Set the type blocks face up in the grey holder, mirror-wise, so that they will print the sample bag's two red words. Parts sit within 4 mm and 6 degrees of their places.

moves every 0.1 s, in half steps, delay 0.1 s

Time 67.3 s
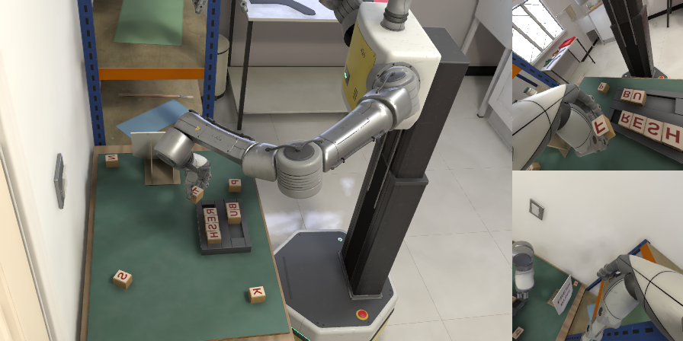C542 R497662590500600500401500489104t509490633i525612635m507613635r489613631e520636677 L490774532494600493440491420033t514475634i526425636m507426636r489453560e547696477

L540522519497584499500t500484496e468516538
L538522519498578501500t500484496e471512534
L531520517498564501500t500484496e477510528
L523518514498548501500t500485496
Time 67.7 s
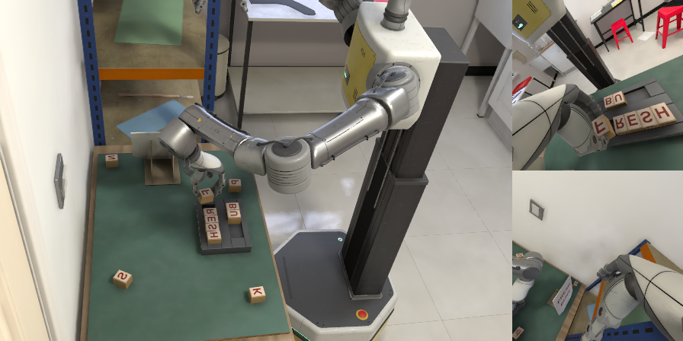C542 R497662590500600500401500488104t509490633i525612635m507613635r489613631e520635677 L497778535491600497409490460033t514475634i526425636m507426636r489453560e543698482

L513512508498528501500t500485496
L508508504500514500500t500485497
Lt500484497
Lt500484497
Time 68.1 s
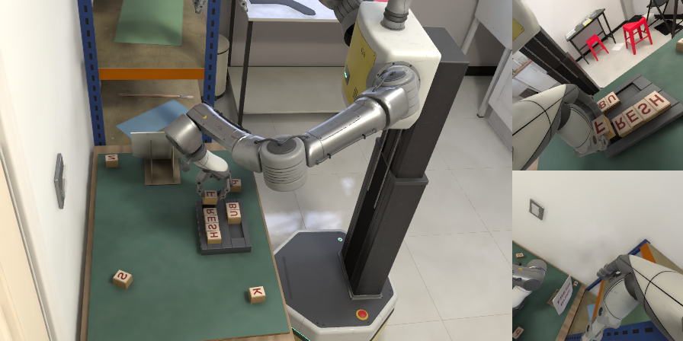C542 R497662590500600500401500488104t509490633i525612635m507613635r489613631e520635677 L500781537490599499402490483033t514475634i526426636m507426636r489453560e541700484

L503498501t500484496
Lt500484496
Lt500484496
Lt500485497
Lt500485497
Lt500485497
L501498502t500484496
L499498503t500484496
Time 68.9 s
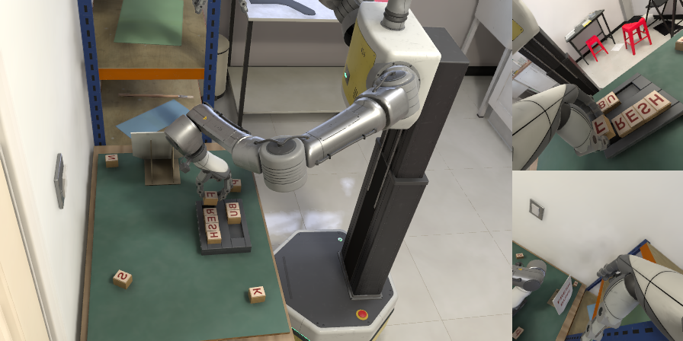C542 R497662590500600500401500488104t509490633i525612635m507613635r489613631e520635677 L500781537490599499402490483033t514475634i526426636m507426636r489453560e541700484

Lt500484496
Lt500485497i499507498
Lt500485497
Lt500485497
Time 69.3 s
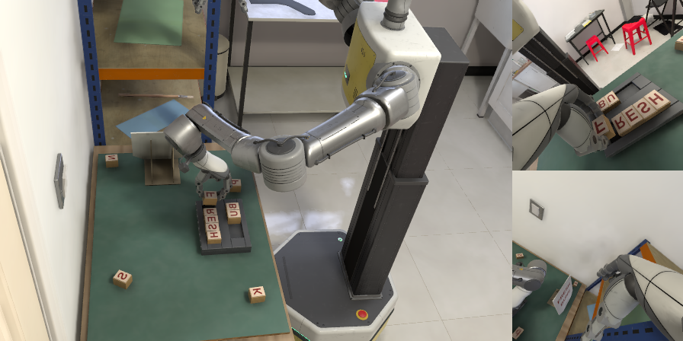C542 R497662590500600500401500488104t509490633i525612635m507613635r489613631e520635677 L499781537490599499402490483033t514475634i526426635m507426636r489453560e541700485

L503506501t500484497
L501520502498500501500t500484497
L501528502t500484497
L502524499t500484497
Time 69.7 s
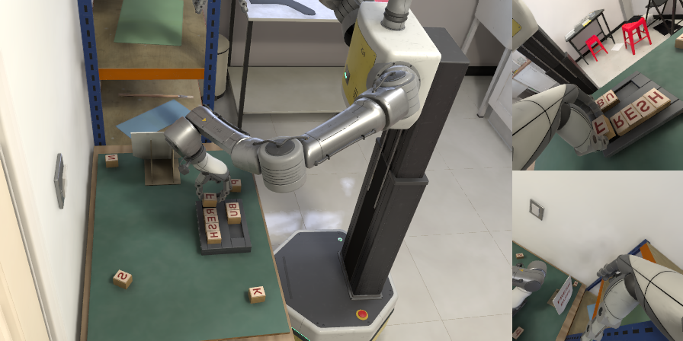C542 R497662590500600500401500488104t509490633i525612635m507613635r489613631e520635677 L499785537490599498402490483033t514475634i526426635m507426636r489453560e541702486

L503518497t500484497
L504512499t500484496
L504508501t500484496
L505502503499500498500t500484496
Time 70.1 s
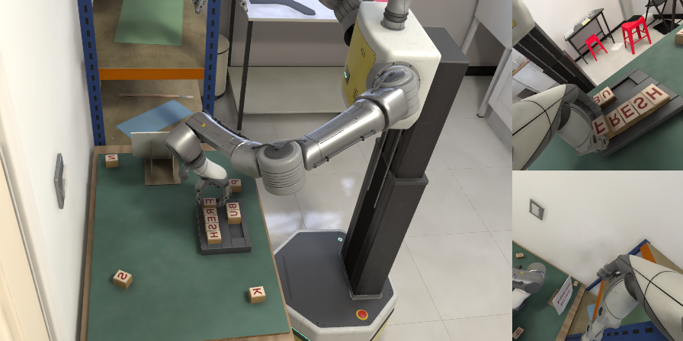C542 R497662590500600500401500488104t509490633i525612635m507613635r489613631e520635677 L499788536490599498402490483033t514475634i526426635m507426636r489453560e541704486

L503502501502500493500t500484497
L498504501502500487500t500484497m500508498
L496508501501500485500t500484497
L497508503501500489500t500484496
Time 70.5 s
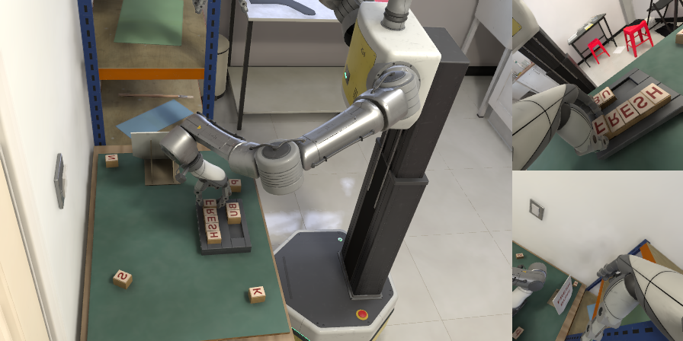C542 R497662590500600500401500488104t509490633i525612635m507613635r489613631e520635677 L499789536496600499402496483033t514475635i526426635m507426636r489453560e540705487

L499506503t500484496m499508497
Lt500484496
L503498501500500500500t500484496
Lt500484497
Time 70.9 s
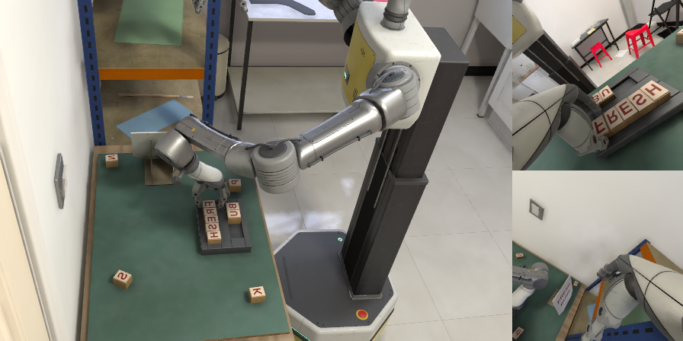C542 R497662590500600500401500488104t509490633i525612635m507613635r489613631e520635677 L499790536500600499402500483033t514475634i526426635m507426636r489453560e538707490

Lt500484497
Lt500492499i500503500m500504499
L503500501t500500499i500499500m500500501
L503500501t500501500m500499500
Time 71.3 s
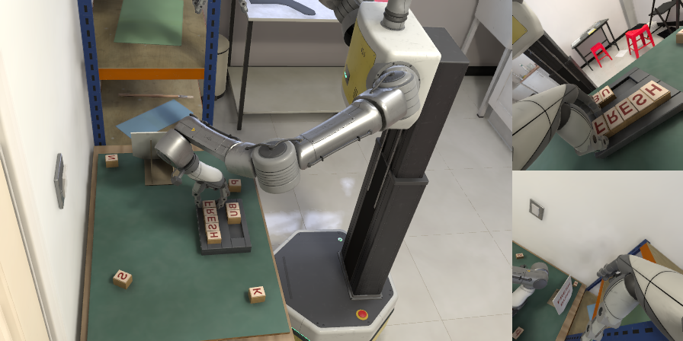C542 R497662590500600500401500488104t509490633i525612635m507613635r489613631e520635677 L499790536500600500402500483034t514476635i526425635m507426636r489453560e538707490

hold
Li500499500m500499499
Lt500501500m500499500
L503490501t499504500i500495500m500495500
L503478501t499507499i500492500m500492500r500502505
L501450502t499504499i500494500e498470494
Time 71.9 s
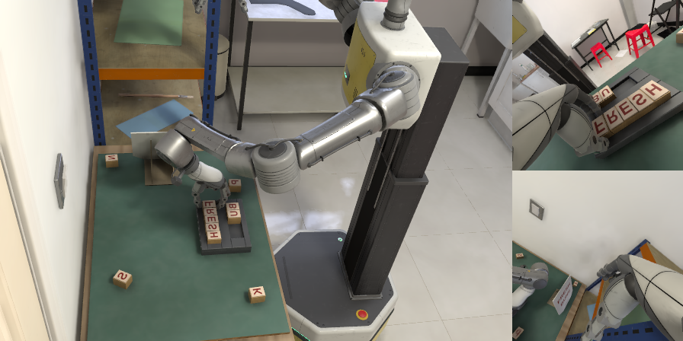C542 R497662590500600500401500488104t509490633i525612635m507613635r489613631e520635677 L499790536500600499402500483039t514478635i526423635m507423636r489453560e538707490

L501418504r500501506e497452490
L498394513500490500500r500501506e497442490
L494386533500476500500r500501505e493440498
L482384556499456498500i500499500r500502504
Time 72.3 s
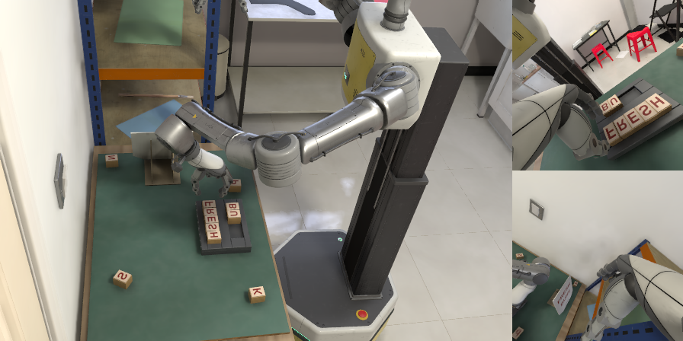C542 R497662590500600500401500488104t509490633i525612635m507613635r489613631e520636677 L499776537499600499402499480050t513482634i526417635m507416636r489455567e539698487

L472384578499436498500r500501502
L464386591499420498500
L458394593499416498500e492448515
L455412588502414499500e494452513
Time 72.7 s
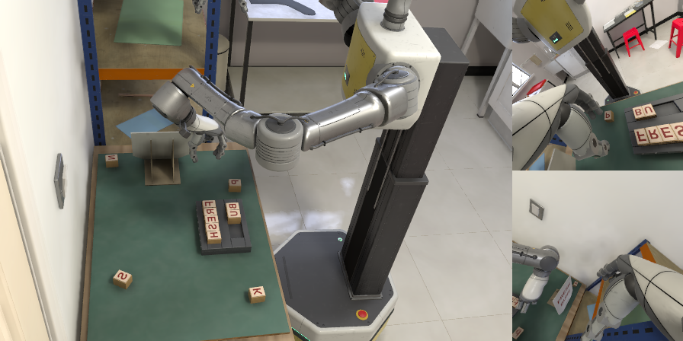C542 R497662590500600500401500488104t509490633i525612635m507613635r489613631e520635677 L492750554500600498423499437050t513482634i526416635m507416636r489457571e536684489

L450438581502414499500e494464513
L448466573502414499500e497476509
L442484567502414499500e494480513
L440496561503414501500e490482516
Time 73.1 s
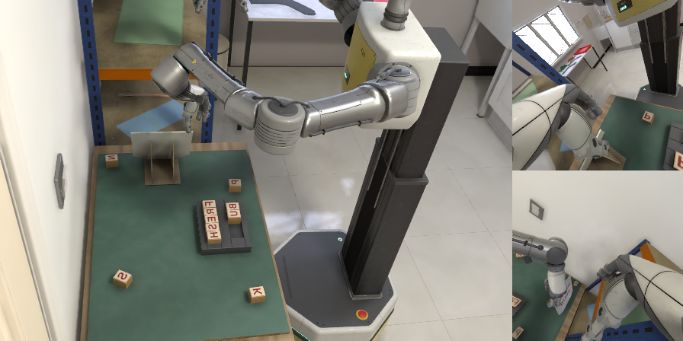C542 R497662590500600500401500488104t509490633i525612635m507613635r489613631e520635677 L483739568502600498465499406050t513483634i526416635m507416636r489457571e536678491

L435500554503414501500e490474520
L432500549501414502500e490464526
L429500541501414502500e485454538
L426500536501414502500
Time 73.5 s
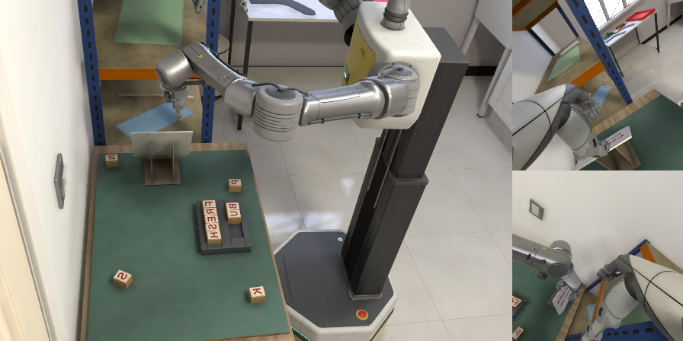C542 R497662590500600500401500488104t509490633i525612635m507613635r489613631e520635677 L470739579504600500524499403050t513483634i526416635m507416636r489457571e534671495

L421502529501414504500
L419520524501416504500
L415546517501416504500
L410580508501414504500
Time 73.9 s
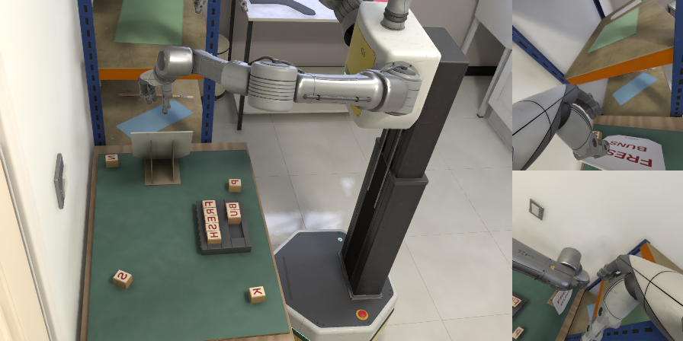C542 R497662590500600500401500488104t509490633i525612635m507613635r489613631e520635677 L454740585504600502575498434050t513483634i526416635m507416636r489457571e530663506

L406608503501414504500
L404628495501416504500
L403632491499416504500e469630621
L414628487499426504500e482630634
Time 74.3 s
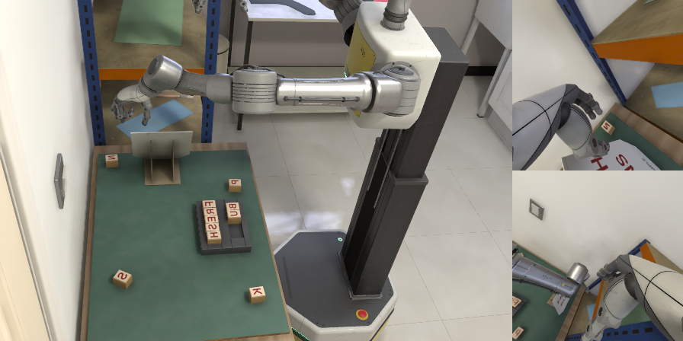C542 R497662590500600500401500488104t509490633i525612635m507613635r489613631e520635677 L434760586502600505599498488050t513482634i526416635m507416636r489457571e521680522

L432616490497442505500e499630643
L457592491497462505500
L481556493497480505500
L496526493499492503500
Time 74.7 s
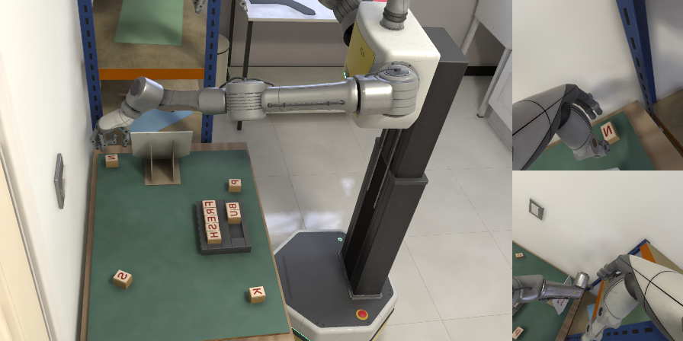C542 R497662591500600500401500488104t509490633i525612635m507613635r489613631e520635677 L418784584500600506595499531050t513482634i526416635m507416636r489457571e520706550

L505510494499496503500
hold
hold
hold
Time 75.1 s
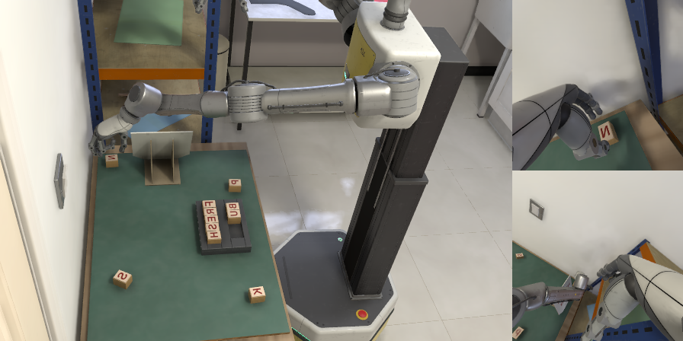C542 R497662591500600500401500488104t509490633i525612635m507613635r489613631e520635677 L418787583499600505594500533050t513482634i526416635m507416636r489457571e521708552

hold
hold
hold
L511496494
hold
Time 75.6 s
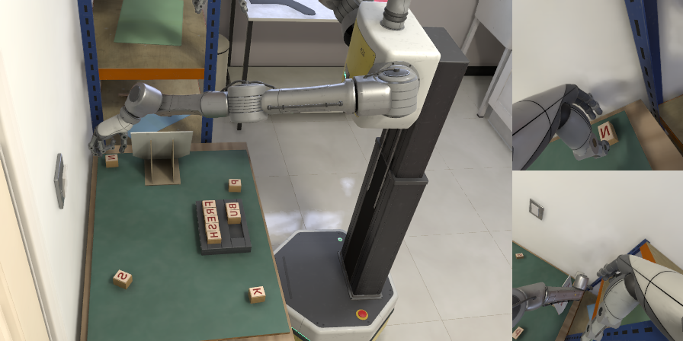C542 R497662591500600500401500488104t509490633i525612635m507613635r489613631e520635677 L418787583498600505594500533050t513482634i526416635m507416636r489457571e521708551

hold
hold
hold
L506510500
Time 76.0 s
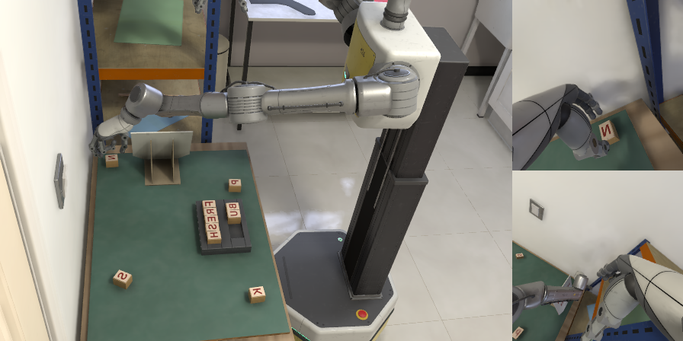C542 R497662591500600500401500488104t509490633i525612635m507613635r489613631e520635677 L418787583498600505594500533050t513482634i526416635m507416636r489457571e521707550

L506526500t500499500i500502500m500502499
L506534500t501496501i500505500m500506500
L506528498
L506518498t501496500i500505500m500505500
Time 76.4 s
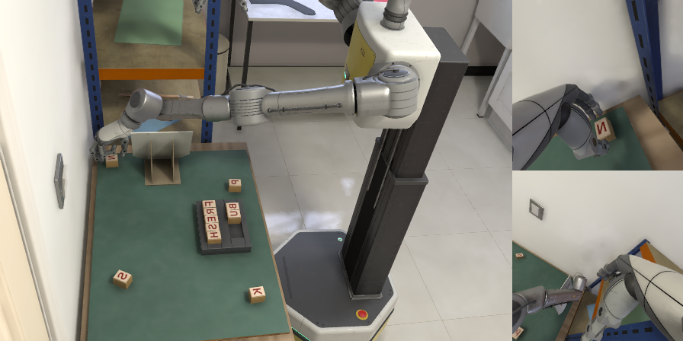C542 R497662591500600500401500488104t509490633i525612635m507613635r489613631e520635677 L418792583499600505594500533045t513480634i526419635m507419635r489457571e522712554

L508508498t501495500i500505500m500505500
L508500498i500505500m500505500
L510498497t501496500i500505500m500505500
Lt500501500i500505500m500500499
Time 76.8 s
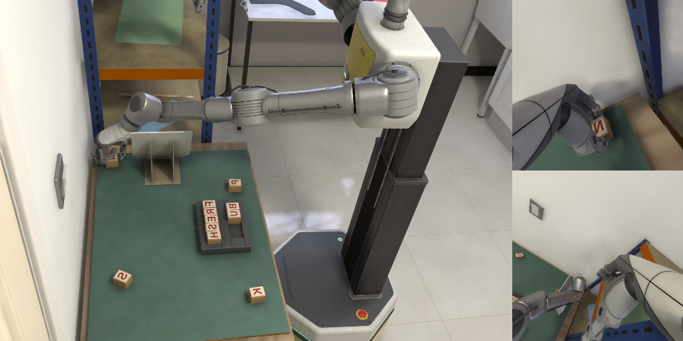C542 R497662591500600500401500488104t509490633i525612635m507613635r489613631e520635677 L418795583498600505594500533036t514477634i526425635m507424636r489457571e524716559

L510496497t500497500i499501500m500502499
L510484497t501491498i499502499m500505498r500500499
L510466497t501485497i499504498m500507498r500500497
L509432495t501484496i499506498m500508498
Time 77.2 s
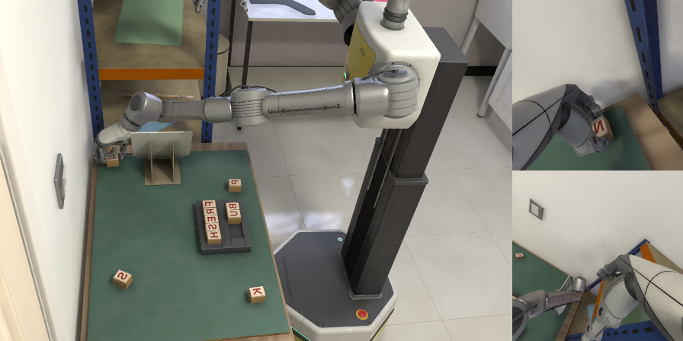C542 R497662591500600500401500488104t509490633i525612635m507613635r489613631e520635677 L418793583498600505594500533034t514476634i525426635m507425635r489457571e523715557

L509408489t501485497i499507499r500500497e479422442
L512408458t501486497r500500497e483418426
L516426424t501486497r500500497
L524452383t501486497r500500497
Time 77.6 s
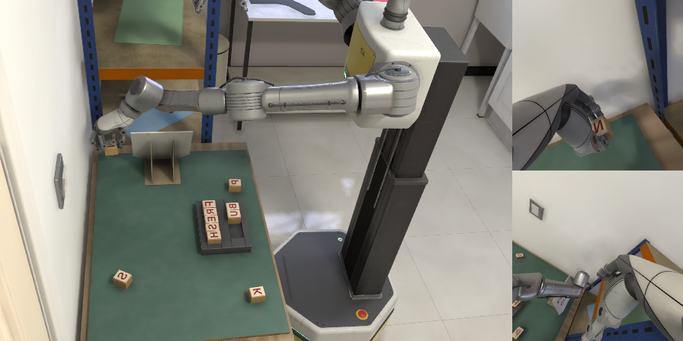C542 R497662591500600500401500488104t509490633i525612635m507613635r489613631e520635677 L419777578498600505594501533033t514475634i525426635m507425635r489457567e519700543

L532476357t501486497r500499497e521464369
L542492350t501486497r500499497e530474371
L553498355t501486497r500499497e539474378
L561498369t500486497r500499498
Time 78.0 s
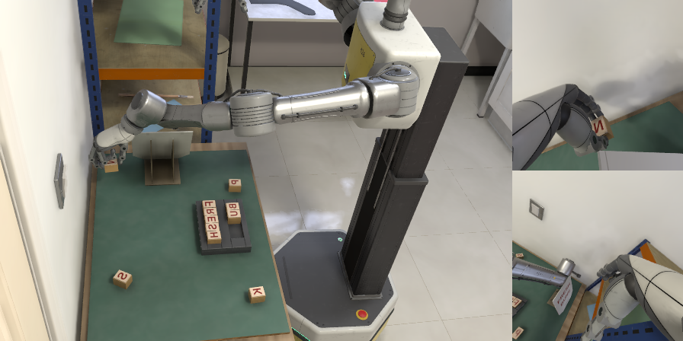C542 R497662590500600500401500488104t509490633i525612635m507613635r489613631e520635677 L425773551498600505594501533033t514475634i525426636m507425635r489456563e523691516

L567498382t500486497r500499498
L574498397499502498500t500486497r500499499
L580500409501502497500t500486497r500498499e559482410
L590500421501504496500t500486497e564478417
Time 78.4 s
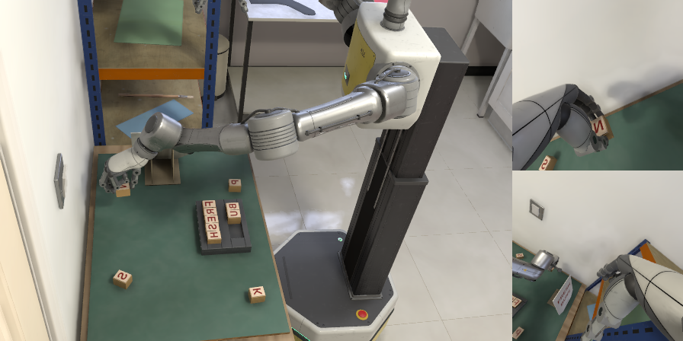C542 R497662590500600500401500488104t509490633i525612635m507613635r489613631e520636677 L439773527498600505595501532033t514475634i525426636m507425635r489454561e534687493

L596498434500506494500t500486497e566476424
L605500448502508493500t500486497e570478429
L613500460502508493500t500486497i500507498e572478435
L621502472502508493500t500486497e572484441
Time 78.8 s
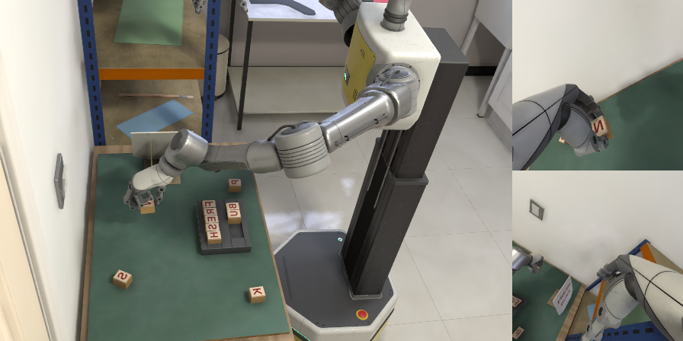C542 R497662590500600500401500488104t509490633i525612635m507613635r489613631e520636677 L459773514501600506596498528033t514475634i525426636m507425635r489453560e549682476

L629506484502508493500t500486497e577490444
L636512499502508493500t500486497e575494451
L643520509501508491500t500486497e571500459
L648522522501508491500t500486497e566506464
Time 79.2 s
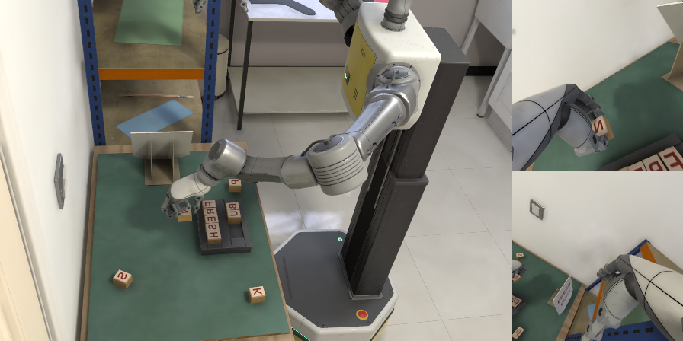C542 R497662590500600500401500488104t509490633i525612635m507613635r489613631e520636677 L486774512504600507597494523033t514475634i526426635m507425635r489453560e565679463

L646526531500508494500t500486497e558512471
L626524533500508494500t500486497
L598522530t500486497
L559516519t500486497
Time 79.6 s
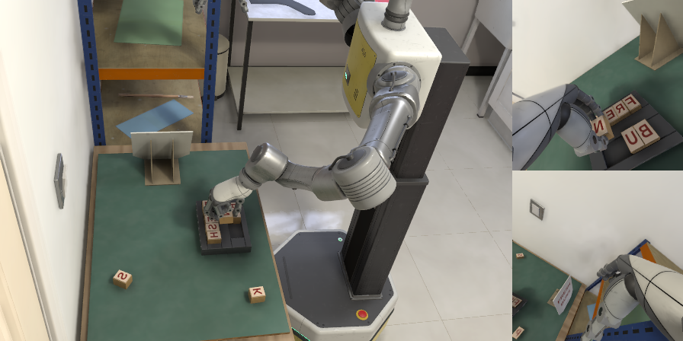C542 R497662590500600500401500488104t509490633i525612635m507613635r489613631e520636677 L513779517508599507598491518033t514475634i526426635m507425635r489453560e578681456

L526510510501502497500t500486497
L508504506t500486497
L503502503t500486497
Lt500486497
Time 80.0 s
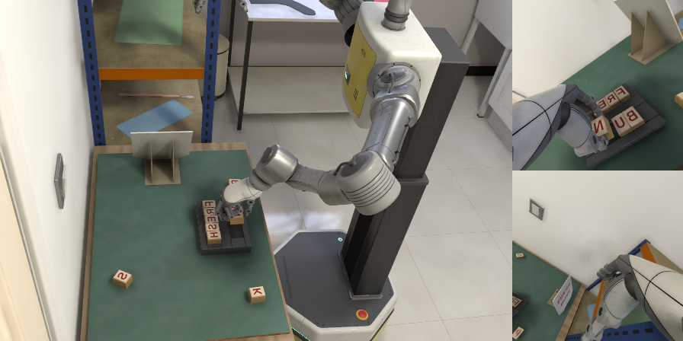C542 R497662590500600500401500488104t509490633i525612635m507613635r489613631e520636677 L518781519509599507598490517033t514475634i526426635m507425635r489453560e581683455

Lt500486497m499508498
Lt500486497
Lt500486497
Lt500486497
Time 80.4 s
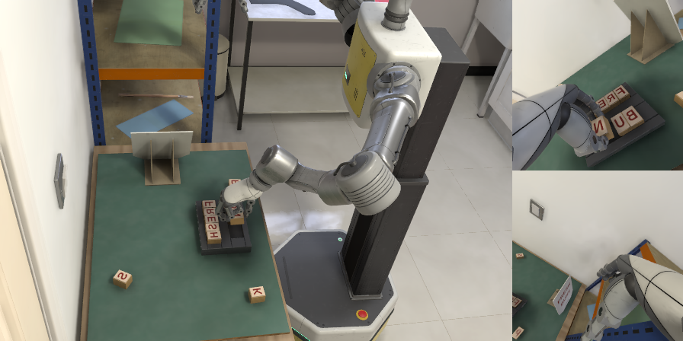C542 R497662590500600500401500488104t509490633i525612635m507613635r489613631e520636677 L518781519509599507598490517033t514475634i526426635m507425636r489453560e581683455

Lt500486497
L501498504t500486497
L497498505t500486497
L497498505t500486497
Lt500486497
Lt500486497
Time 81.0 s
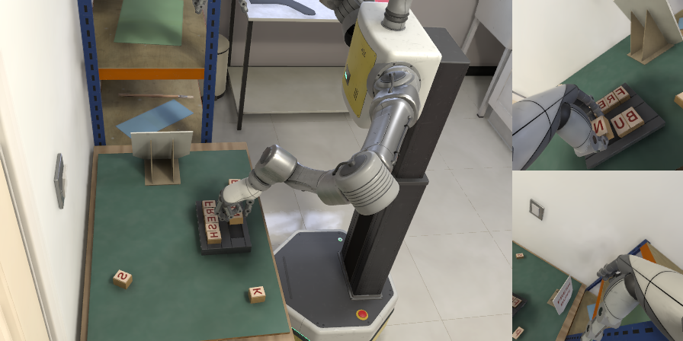C542 R497662590500600500401500488104t509490633i525612635m507613635r489613631e520636677 L518781519509599507598490517033t514475634i526426635m507425636r489453560e580683456

Lt500486497
L503500503t500486497
L503512503497494499500t500486497
L503526503497488499500t500486497
L503530503t500486497
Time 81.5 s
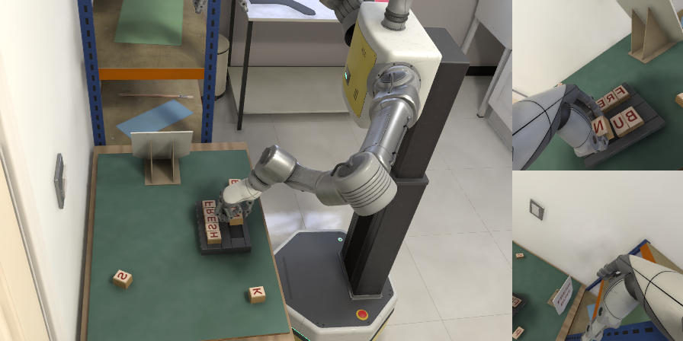C542 R497662590500600500401500488104t509490633i525612635m507613635r489613631e520636677 L518784520510599507597489521033t514475634i526426635m507425636r489453560e579686456

L502528506500496500500t500486497
L501516504499498503500t500486497
L501508504499498504500t500486497
L501504504497500511500t500486497
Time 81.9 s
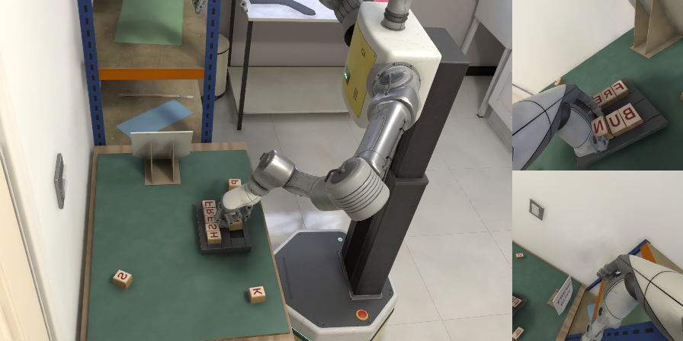C542 R497662590500600500401500488104t509490633i525612635m507613635r489613631e520636677 L518788520508599507597490523033t514475634i526426635m507425636r489453560e577690457

L506506506497500516500t500486497e502520499
L508508506498500513500t500486497
L506508506499500509500t500485497i499506499
L504504505t500486497
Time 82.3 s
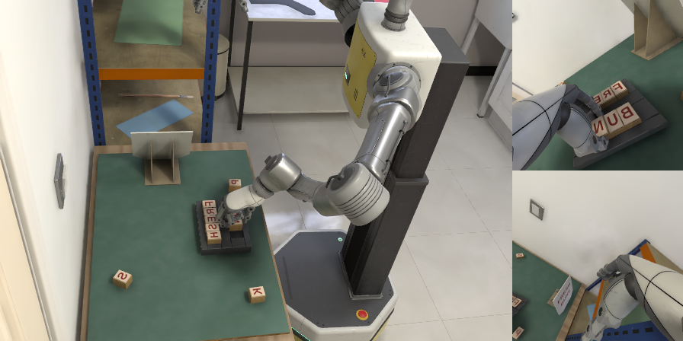C542 R497662590500600500401500488104t509490633i525612635m507613635r489613631e520636677 L518790521500600505597499523033t514475634i526427635m507426636r489453560e578693456

Lt500486497
Lt500486497
Lt500486497
L501500504t500488498i499505499m500506498
Lt500496499i500502499m500502499
L501500504t500501500i500499500m500499500
hold
Li500499500m500499500
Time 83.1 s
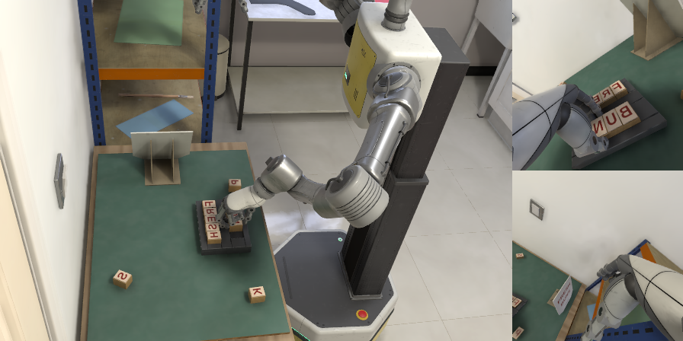C542 R497662590500600500401500488104t509490633i525612635m507613635r489613631e520636677 L518791521499600505597500523036t514477634i526426635m507424636r489453560e578694457

Lt500501500i500499500m500499500
L503496501t500502500i500497500m500497500
L503486501t499506500i500493500m500493500r500501503
L503474501t499506500i500492500m500492500r500501505
L501462502t499504500m500495500r500501506
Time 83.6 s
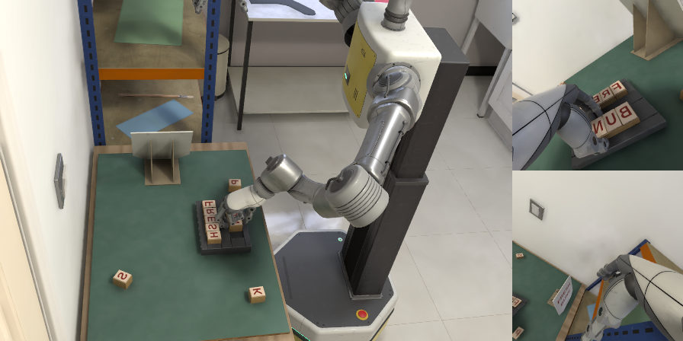C542 R497662590500600500401500488104t509490633i525612635m507613635r489613631e520636677 L518790521499600505597500523042t514479634i526422635m507421636r489453561e578694456

L498454501500502500500t500501500i500497500r500501506
L480462490496510499500r500501505
L457478472491522499500t500499500r500502504
L427492450485536499500r500502503e487460506
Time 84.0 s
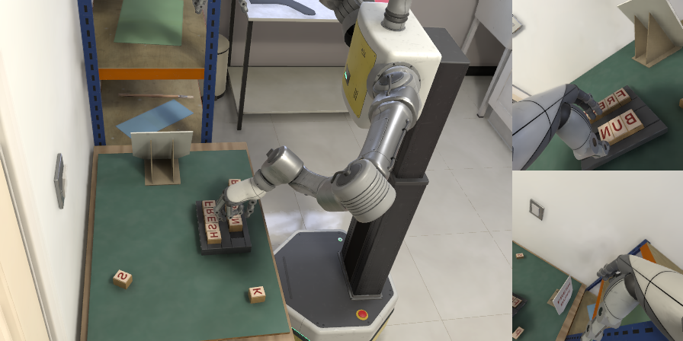C542 R497662590500600500401500488104t509490633i525612635m507613635r489613631e520636677 L517782520499600504598500521051t513483634i526416635m507416636r489455568e580688456

L403496434480546498500
L390496424477550501500
L387496423478552505500
L388498420481546506500e455486523
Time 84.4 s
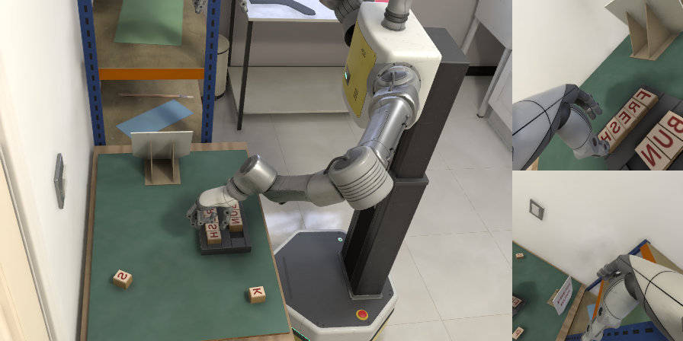C542 R497662590500600500401500488104t509490633i525612635m507613635r489613631e520636677 L498782507500600491600499491050t513483634i526416635m507416636r489457571e576681457

L388500420485536505500e441488531
L387502421489522506500e434502536
L387508421495510504500e424512545
L390514419
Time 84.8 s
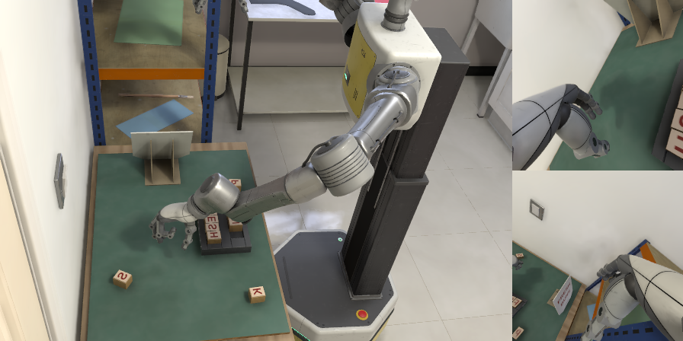C542 R497662590500600500401500488104t509490633i525612635m507613635r489613631e520635677 L471782487493598481593500464050t513482634i526416635m507416636r489457571e562679465

L395514422
L413510438
L433508454
L462508474
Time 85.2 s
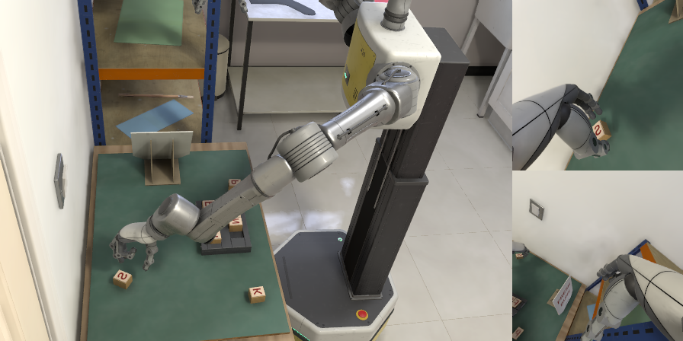C542 R497662590500600500401500488104t509490633i525612635m507613635r489613631e520636677 L453785473493598482593499463050t513482634i526416635m507416636r489457571e549681475

L484504490
hold
L505502503
hold
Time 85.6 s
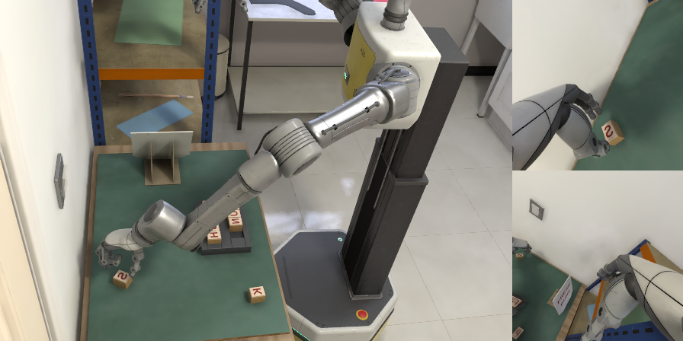C542 R497662590500600500401500488104t509490633i525612635m507613635r489613631e520635677 L447786470493598481593500464050t513482634i526416635m507416636r489457571e544685480

hold
hold
hold
hold
